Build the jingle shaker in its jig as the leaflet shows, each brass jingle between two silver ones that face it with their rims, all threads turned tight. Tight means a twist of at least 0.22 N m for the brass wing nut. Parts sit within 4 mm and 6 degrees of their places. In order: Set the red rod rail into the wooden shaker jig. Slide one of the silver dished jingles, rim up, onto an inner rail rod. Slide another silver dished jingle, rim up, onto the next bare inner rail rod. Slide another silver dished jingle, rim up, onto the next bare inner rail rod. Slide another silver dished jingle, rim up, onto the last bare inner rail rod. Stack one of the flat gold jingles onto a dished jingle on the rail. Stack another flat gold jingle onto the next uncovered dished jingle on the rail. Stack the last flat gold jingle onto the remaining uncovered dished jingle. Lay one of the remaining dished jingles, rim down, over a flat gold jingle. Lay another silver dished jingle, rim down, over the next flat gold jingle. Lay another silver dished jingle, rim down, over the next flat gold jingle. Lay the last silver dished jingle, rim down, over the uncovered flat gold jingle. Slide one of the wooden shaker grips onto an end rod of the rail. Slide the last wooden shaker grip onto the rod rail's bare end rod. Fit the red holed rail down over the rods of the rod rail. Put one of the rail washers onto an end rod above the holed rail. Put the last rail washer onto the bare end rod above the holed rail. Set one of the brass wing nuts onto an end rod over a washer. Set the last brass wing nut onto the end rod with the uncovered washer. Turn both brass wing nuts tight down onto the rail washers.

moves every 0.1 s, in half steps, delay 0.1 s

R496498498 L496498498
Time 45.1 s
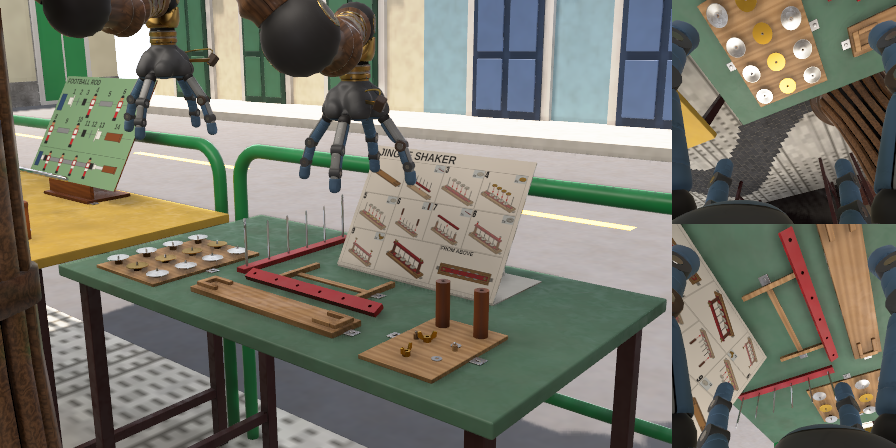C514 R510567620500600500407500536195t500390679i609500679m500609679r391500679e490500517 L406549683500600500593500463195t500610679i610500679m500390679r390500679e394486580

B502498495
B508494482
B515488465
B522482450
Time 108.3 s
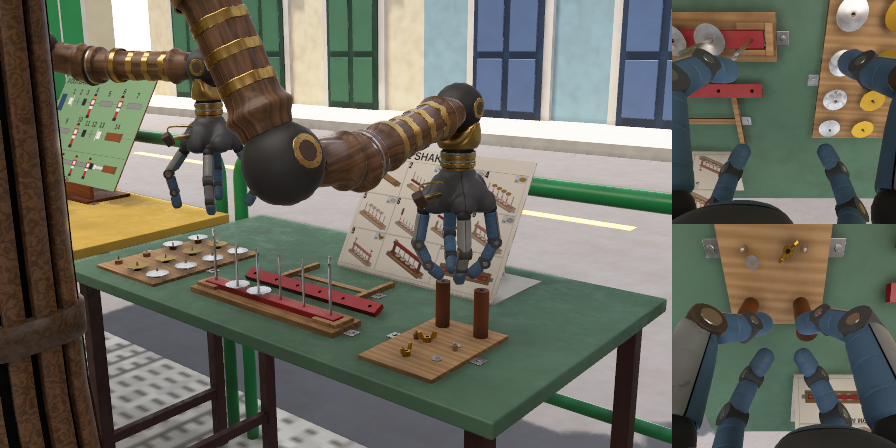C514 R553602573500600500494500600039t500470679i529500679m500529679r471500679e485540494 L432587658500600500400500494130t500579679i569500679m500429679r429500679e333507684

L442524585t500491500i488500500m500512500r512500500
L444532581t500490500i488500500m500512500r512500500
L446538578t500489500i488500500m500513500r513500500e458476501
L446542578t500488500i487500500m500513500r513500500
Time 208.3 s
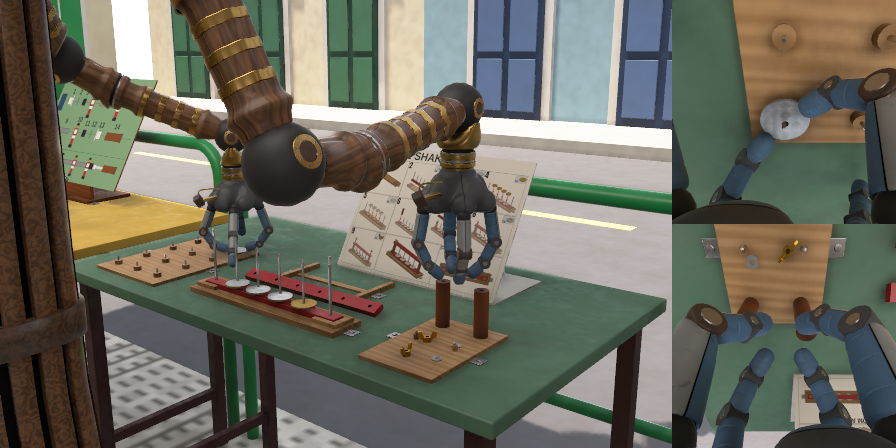C514 R553602573500600500495500600039t500470679i529500679m500529679r471500679e485541494 L438628702500600500400500494041t500532663i640500663m500472662r360500663e346511683

L502454488i493500505r508500506
L509446473t500498499i492500505r508500505e497480514
L522446446500502500500i492500505r508500505
L531452421500504500500i493500504r507500504
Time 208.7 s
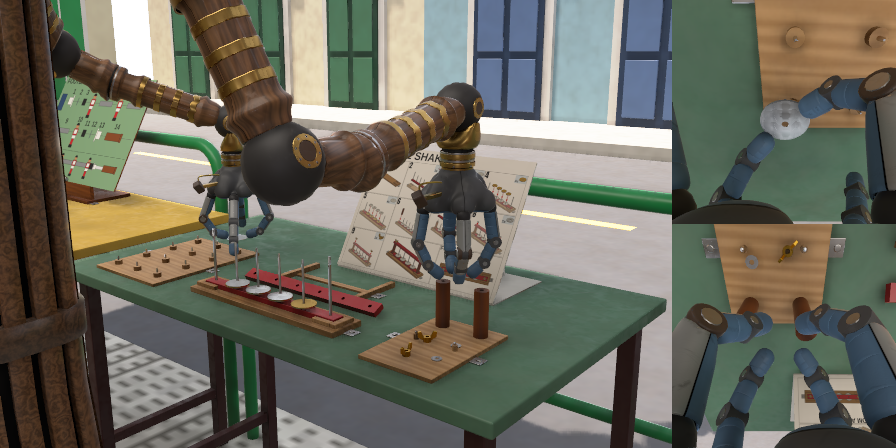C514 R552602573500600500494500600039t500470679i529500679m500529679r471500679e485540494 L440618698500600500400500494041t500532662i630500669m500472662r371500670e344508685

L537458406499506502500i494500504r507500504
L539458403499506502500e534504501
L539458403500504500500i496500502e539504499
L537458406500504500500i499500500r502500501e541506496
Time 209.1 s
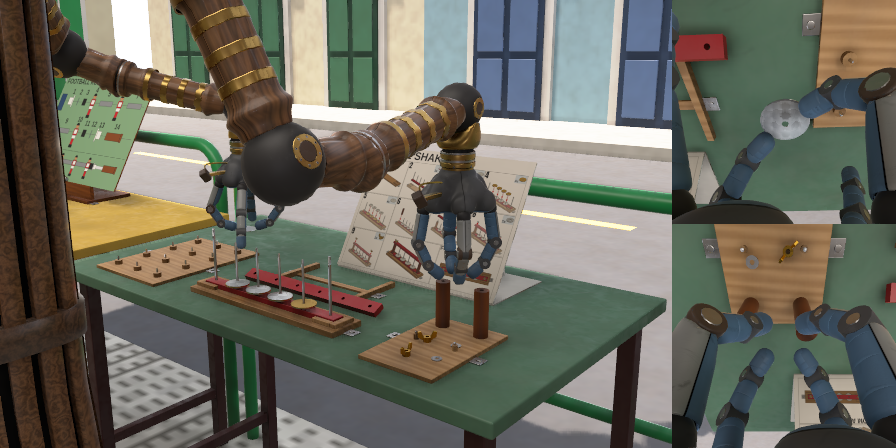C514 R553602573500600500495500600039t500470679i529500679m500529679r471500679e485541494 L449608678500600500400500498041t500532662i624500674m500472662r378500674e348508685

L538458404498504499500e545508494
L537460403498504499500i499500500
L537464403500506500500
L538470402499506502500
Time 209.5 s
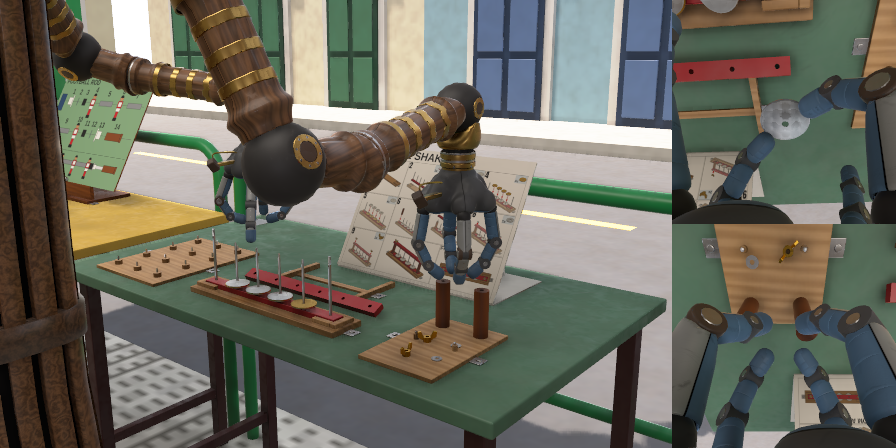C514 R553602573500600500494500600039t500470679i529500679m500529679r471500679e485541494 L457600657500600500400500501041t500532662i622500674m500472662r379500675e357510684

L540478398499504502500e568514477
L541484399500504500500e570514473
L540492398498506499500e569518468
L540498398498506499500e570518462
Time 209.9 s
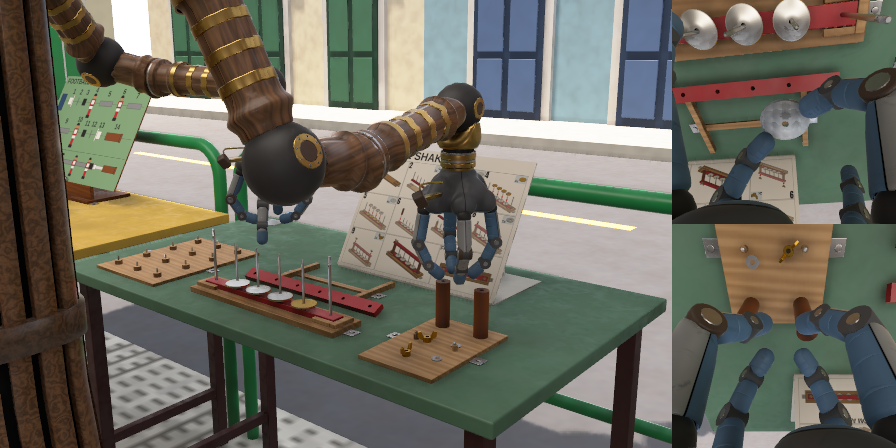C514 R553602573500600500494500600039t500470679i529500679m500529679r471500679e485540494 L467595635499600500400499505041t500532662i621500674m500472662r379500675e371513679

L540498398e572516458
L540498398501504498500
L539500400501506498500
L539500400499506497500
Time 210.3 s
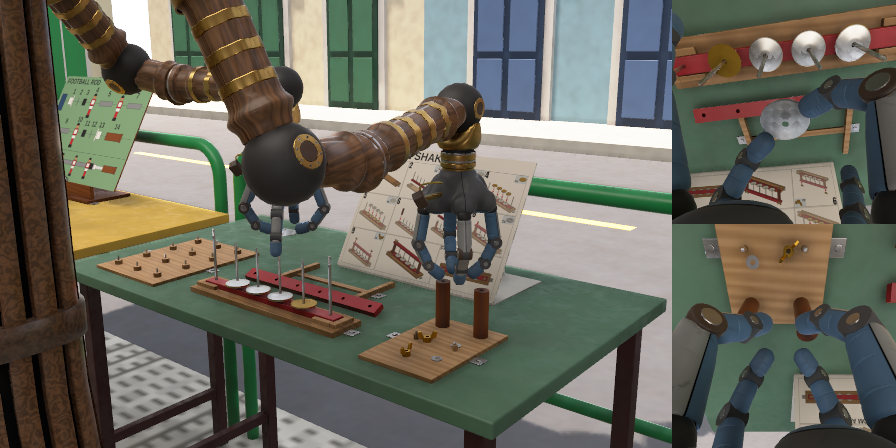C514 R553602573500600500494500600039t500470679i529500679m500529679r471500679e485540494 L476595613499600501400499508041t500532662i621500674m500472662r379500675e387517670

L533502410e562506452
L527504425498504499500
L516514456
L504522484
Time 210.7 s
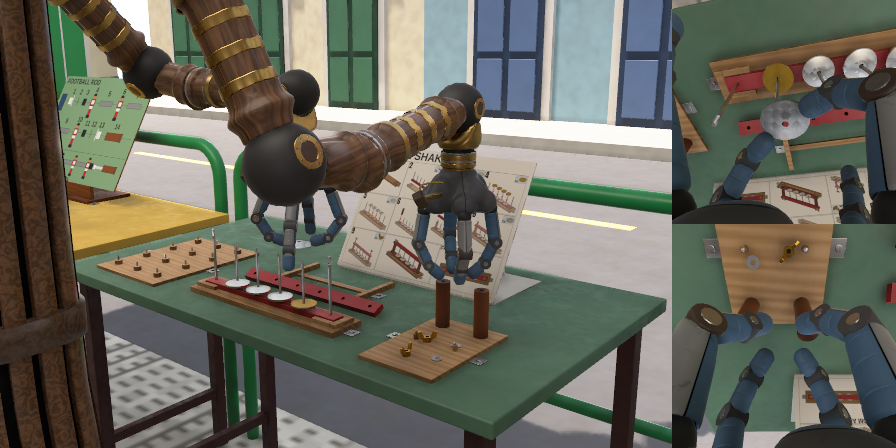C514 R553602573500600500495500600039t500470679i529500679m500529679r471500679e485540494 L484597595499600500401499512041t500532662i621500674m500472662r379500675e401518659

L498514499499500497500
L497504501
hold
hold
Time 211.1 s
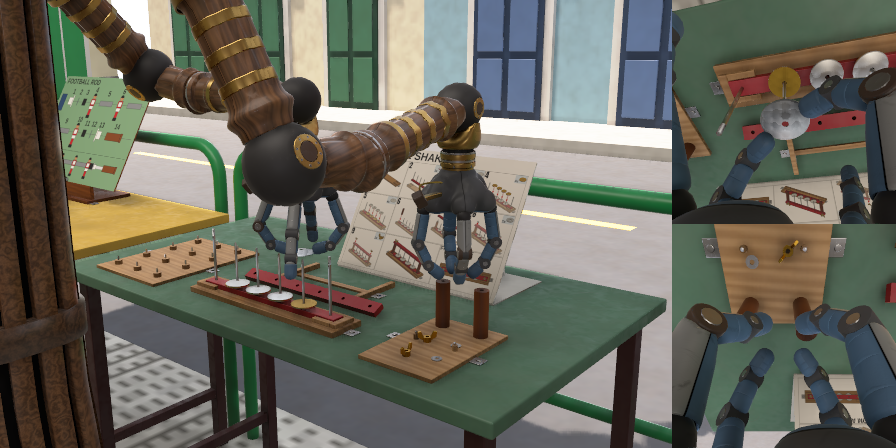C514 R553602573500600500494500600039t500470679i529500679m500529679r471500679e485540494 L484599594500600500401500512041t500532662i621500674m500472662r379500675e402519657

L497506501
L499514502
L499518502
L498520499
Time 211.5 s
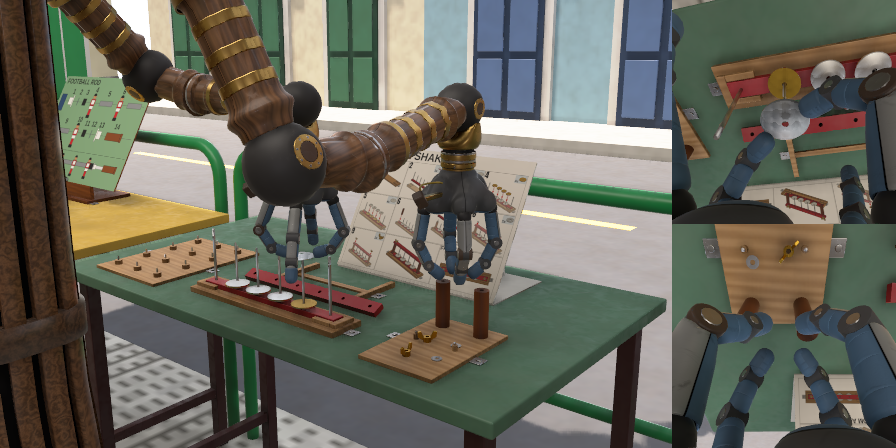C514 R553602573500600500495500600039t500470679i529500679m500529679r471500679e485540494 L485602594500600500401500512041t500532662i621500674m500472662r379500675e402520657

L498524499
L497528501
L496544500e501508489
L496562500e502510485
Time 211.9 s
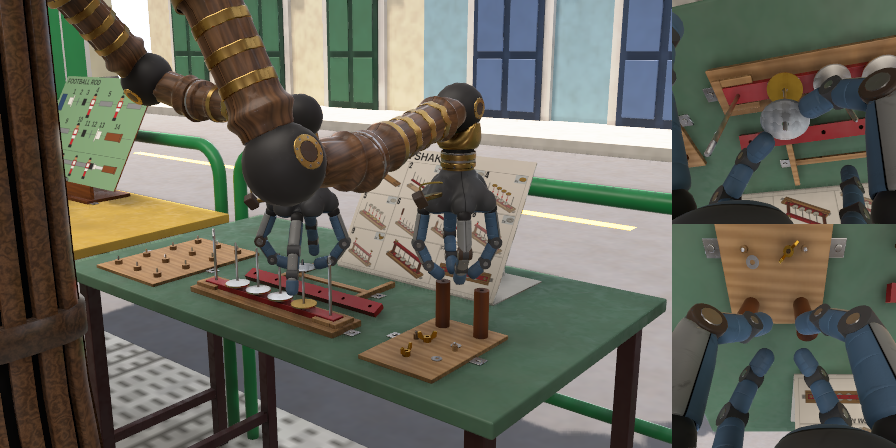C514 R553602573500600500494500600039t500470679i529500679m500529679r471500679e485540494 L485608594500600500401500512041t500532662i621500674m500472662r379500675e402521655

L497562501
L497552501
L497540498
L497528498
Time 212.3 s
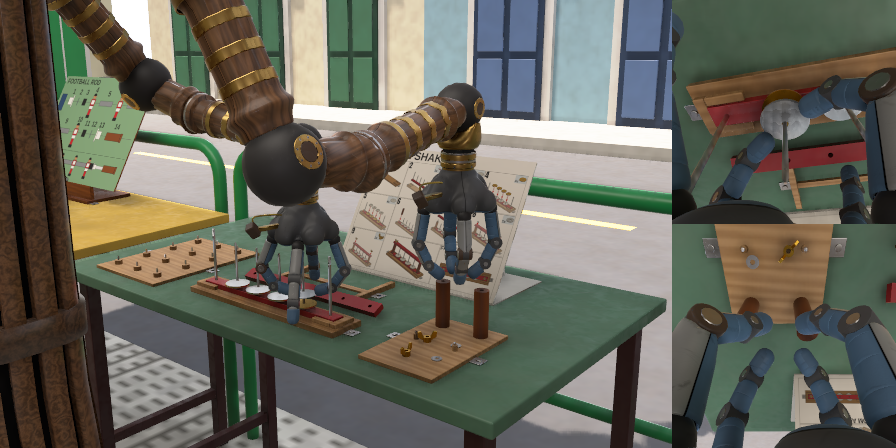C514 R553602573500600500495500600039t500470679i529500679m500529679r471500679e485540494 L485621594499600500401499512041t500532662i621500674m500472662r379500675e401524651

L497512501
hold
hold
hold
Lt500499499m500502499
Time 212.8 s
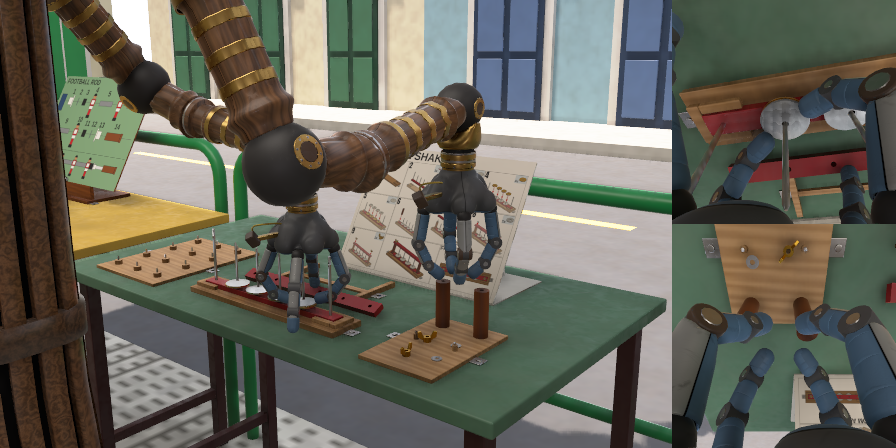C514 R553602573500600500494500600039t500470679i529500679m500529679r471500679e485540494 L485624594500600500401500512041t500532662i621500674m500472662r379500675e401525650

Lt500499500m500501500
Lt500501502m500499500
Lm500498500
Lt500503504m500497500
Lt500505507i506500497m500493505r494500497
Lt500503504i514500492m500492506r485500491
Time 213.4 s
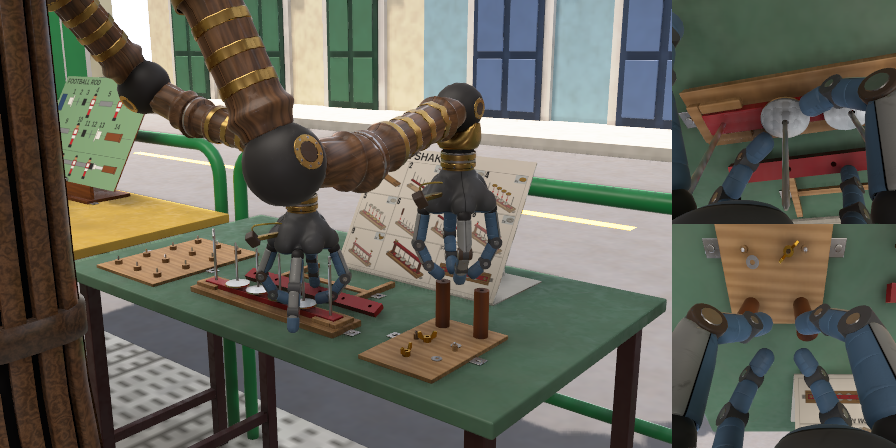C514 R553602573500600500494500600039t500470679i529500679m500529679r471500679e485540494 L485624594500600500401500512044t500534665i621500674m500471662r379500675e401525650

Lt500501500i519500488r484500490
Li515500489r485500489
Lt500501499i511500492r489500491
Lt500500499i506500495r492500494
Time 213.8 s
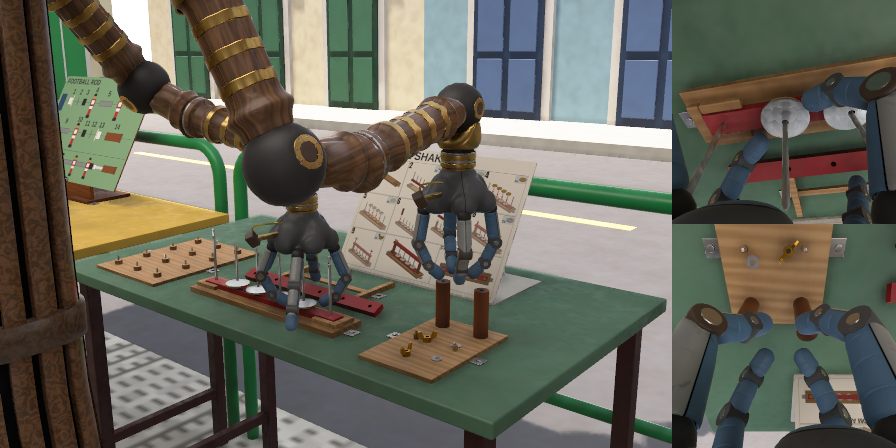C514 R553602573500600500494500600039t500470679i529500679m500529679r471500679e485540494 L485624594500600500401500512054t500537668i639500664m500463668r363500665e401525650

Li504500497
L497492501t500500501i502500498r498500498
L497478501t500501501
R489500507 L493460505
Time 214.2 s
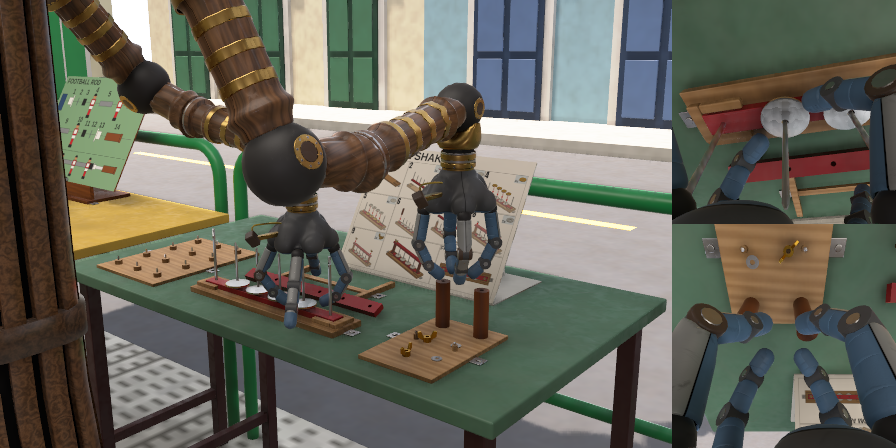C514 R553602573500600500494500600039t500470679i529500679m500529679r471500679e485540494 L485623594500600500401500512054t500537667i646500658m500463668r355500658e401525650

R474502522 L483440513i504500496e491484532
R468510528 L467430530i505500496e475482548
R477520519 L445430547e453484558
R488538509 L433432556i503500497e439484562
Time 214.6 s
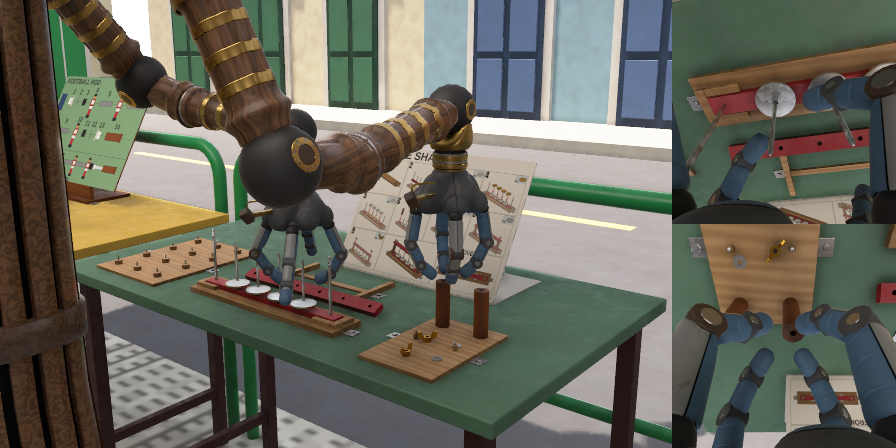C514 R549603577500600500494500600039t500470679i529500679m500529679r471500679e483542496 L481611597501600500401501512055t500538668i643500660m500463668r355500658e397523657

R495554501 L431430560e436478560
R497558498 L431432560e437474558
R498548496 L431434560e438472557
R498530499 L429438561e434470555
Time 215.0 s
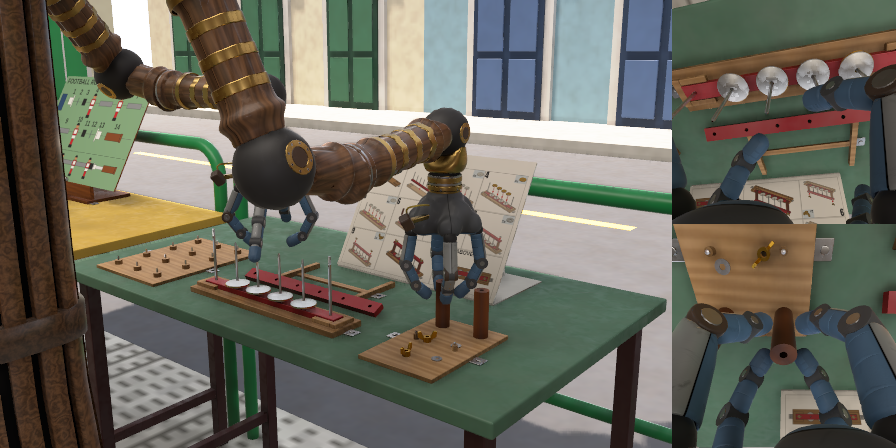C514 R548614578500600500495500600039t500470679i529500679m500529679r471500679e481543498 L467596610501600500401501512055t500538668i646500657m500463668r354500658e382518671

R497510501 L427444564e426466552
L422454568e419464548
L417466572e410462545
L414480573e404460540
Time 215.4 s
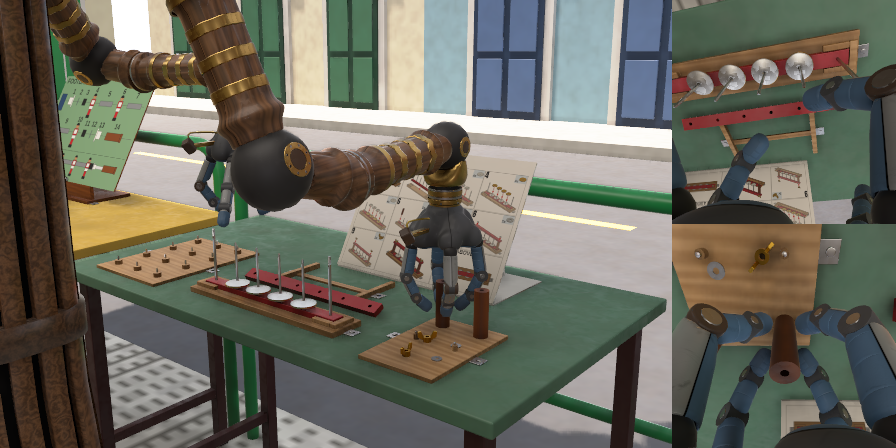C514 R548618578500600500495500600039t500470679i529500679m500529679r471500679e480543498 L452584624501600500401501512055t500538668i646500657m500463668r354500658e365511682

L413490575e401458533
L413496575e397456527
L416500574e397452519
L416500574e400450514
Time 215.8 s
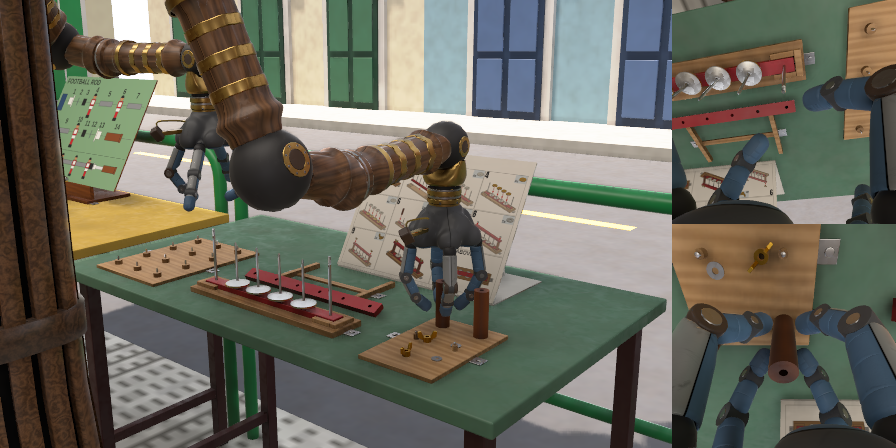C514 R548618578500600500494500600039t500470679i529500679m500529679r471500679e480543498 L433581640501600500401501512055t500538668i646500657m500463668r354500658e341502689

L415500576e401448508
L414498573e402446502
L415498571e407444498
L417500572
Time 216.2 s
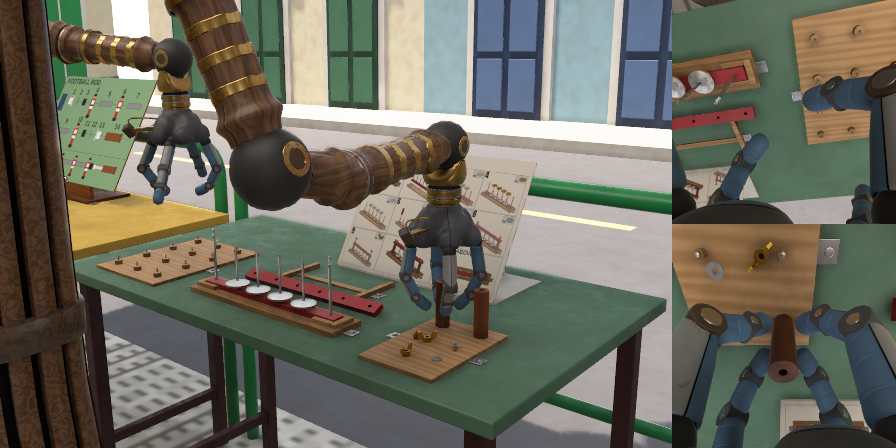C514 R548618578500600500494500600039t500470679i529500679m500529679r471500679e480543498 L415582656500600500401501512055t500538668i646500657m500463668r354500658e318491690

L418500575
L416498574
R499500497 L417498572
L418498571
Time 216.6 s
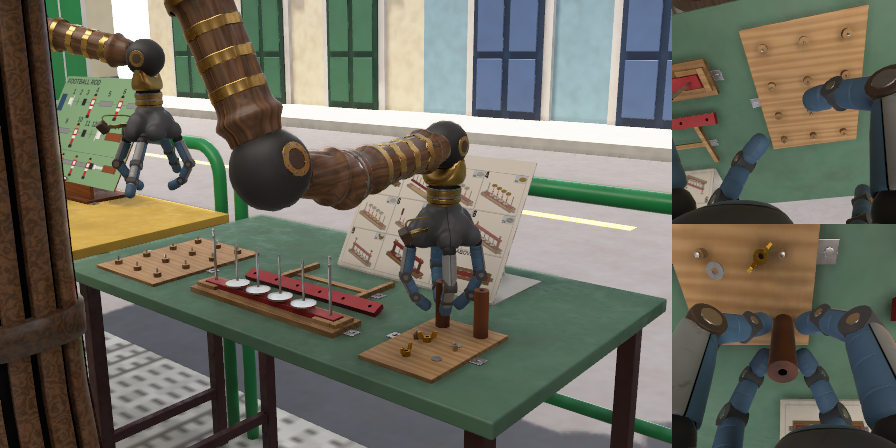C514 R548618578500600500494500600039t500470679i529500679m500529679r471500679e480543498 L397582673500600500401500512055t500538668i646500657m500463668r354500658e298478687

L421498570
L435504557
L459516536
L481518517
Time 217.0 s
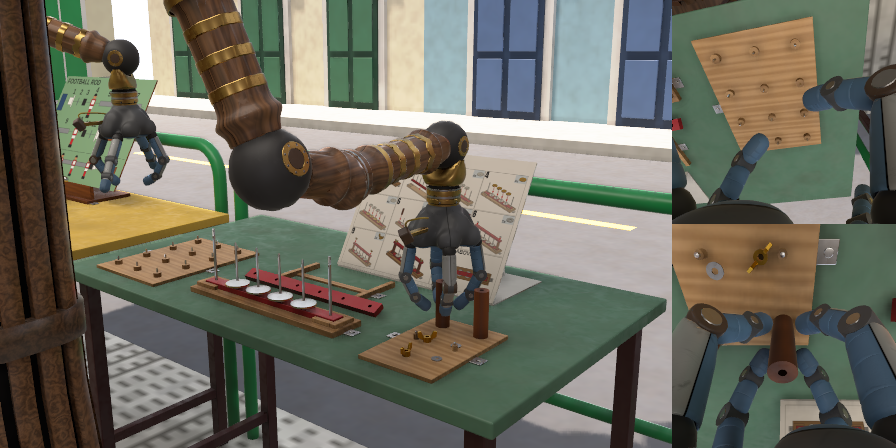C514 R547618578500600500494500600039t500470679i529500679m500529679r471500679e480543498 L380582687500600500401500512055t500538668i646500657m500463668r354500657e285468681

L494508503
hold
hold
hold
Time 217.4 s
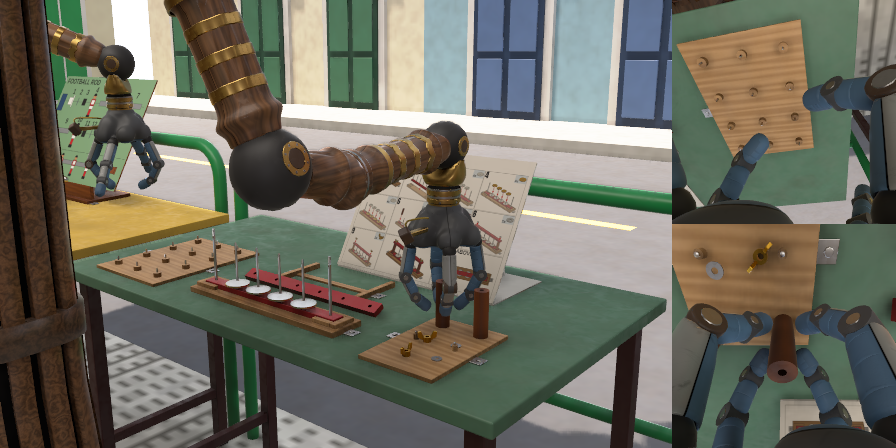C514 R548618578500600500494500600039t500470679i529500679m500529679r471500679e480543498 L377585690500600500401500512055t500538668i646500657m500463668r354500657e284468680

L499498497
hold
L502498497
R502500497
hold
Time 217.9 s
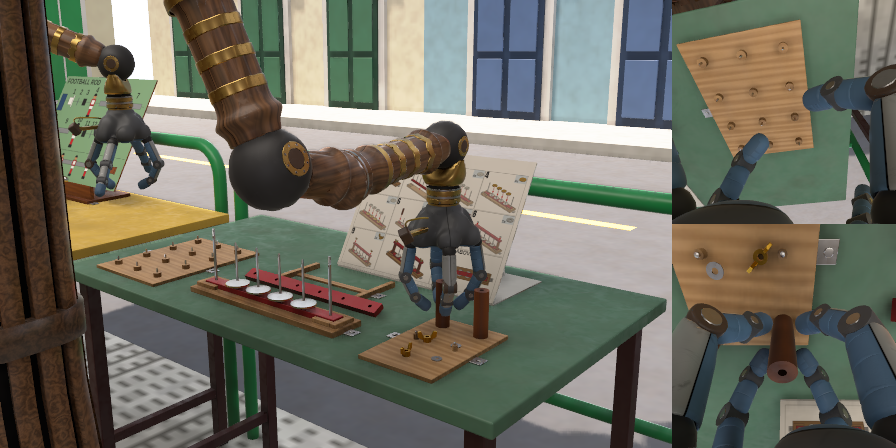C514 R547618578500600500494500600039t500470679i529500679m500529679r471500679e480543498 L377585690500600500401500512055t500538668i646500657m500463668r354500657e284468680

hold
hold
Rt500506500i495500500m500495500r505500500
Rt500511500i489500500m500489500r511500500
Rt500512500i488500500m500488500r512500500
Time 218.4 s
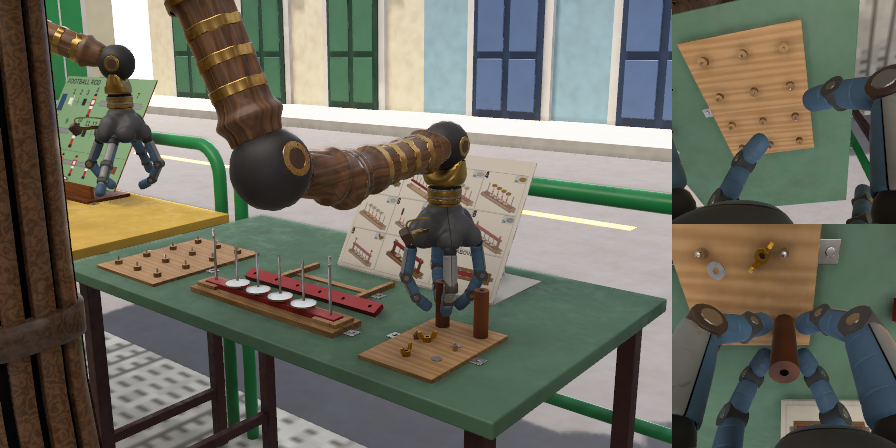C514 R548618578500600500494500600037t500472679i529500679m500529679r471500679e481543498 L377585690500600500401500512055t500538668i646500657m500463668r354500657e284468681

Rt500503499i497500499m500497499r503500499
Rt500504497i494500496m500494496r506500496
Rt500508494i488500492m500487492r512500492
Rt500511494i483500491m500483491r516500491
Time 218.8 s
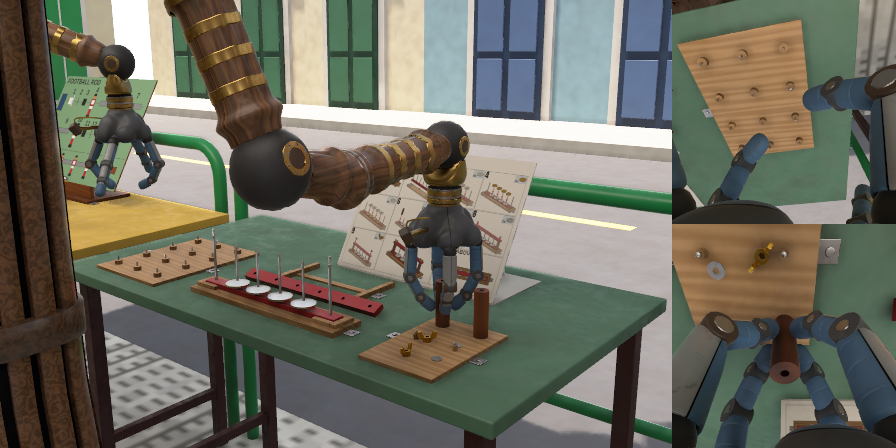C514 R548618578500600500494500600023t500479679i521500679m500522679r479500679e481543498 L377585690500600500401500512055t500538668i646500657m500463668r354500657e284468681

Ri484500492
R499488497i485500492m500484491
R499470497
R498456496
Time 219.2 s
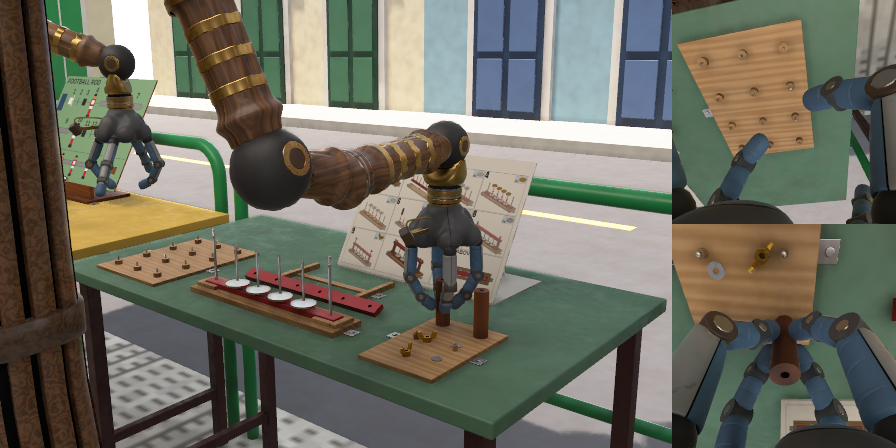C514 R548617578500600500494500600021t500481678i520500678m500521678r480500678e481543498 L377585690500600500401500512055t500538668i646500657m500463668r354500657e284468681

R494454499
R475452500
R443444502e479504488
R418438506e495494465
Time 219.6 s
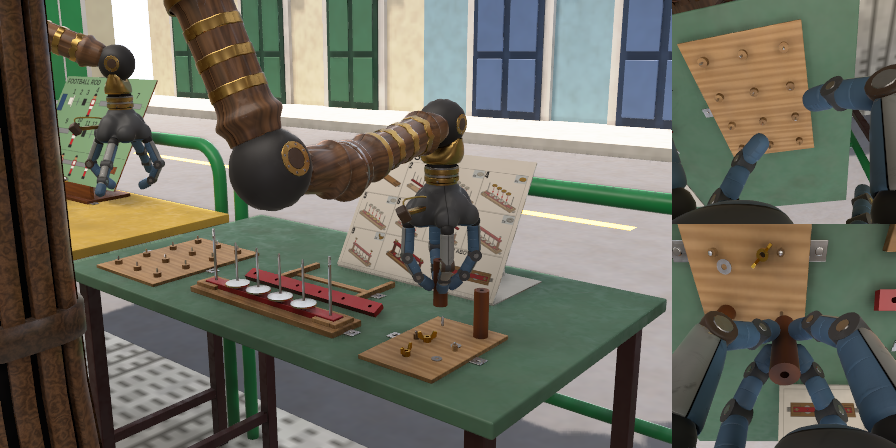C514 R545607578500600500494500600020t500480678i520500678m500521678r480500678e480543497 L377585690500600500401500512055t500538668i646500657m500463668r354500657e284468681

R406442506e523478444
R403448505e545466438
R400448505e559460446
R399448507e565458459
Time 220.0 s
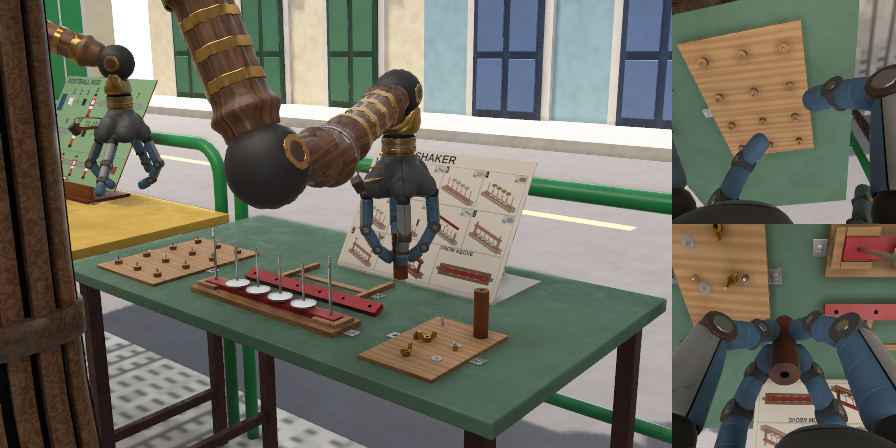C514 R526595580502600500495500600020t500480678i520500678m500521678r480500678e482539486 L377585690500600500401500512055t500538668i646500657m500463668r354500657e284468681

R399448507e570456473
R406454506e571456485
R421462505e565460498
R443482502e554468503
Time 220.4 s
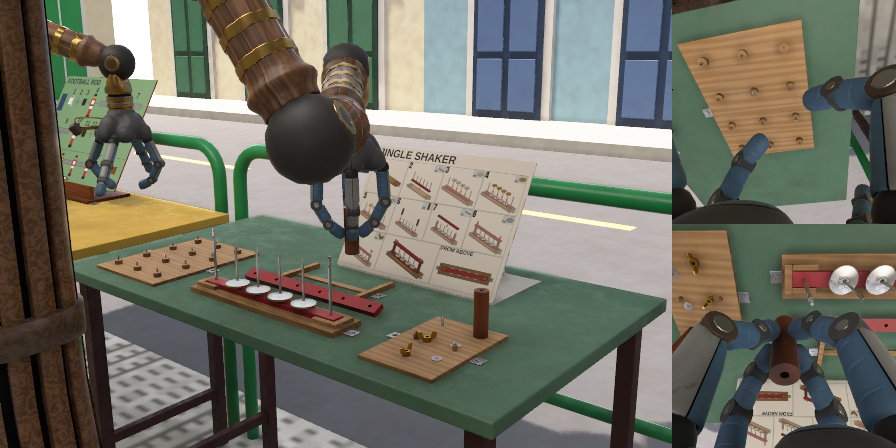C514 R505584582502600500495500600020t500481678i520499678m500521678r480499677e497530479 L377585690500600500401500512055t500538668i646500657m500463668r354500657e284468681

R470506499e536478502
R490516497e519488499
R498510496
hold
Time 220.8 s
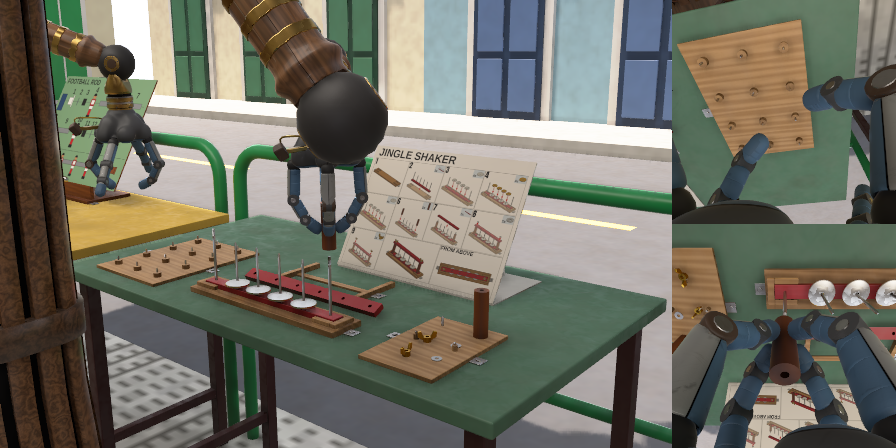C514 R497583583501600500494500600020t500481678i520499678m500521678r480499677e505525479 L377585690500600500401500512055t500538668i646500657m500463668r354500657e284468681

hold
hold
R500508500502500501500i485502492r514501493e509494500
R500518500e516488500
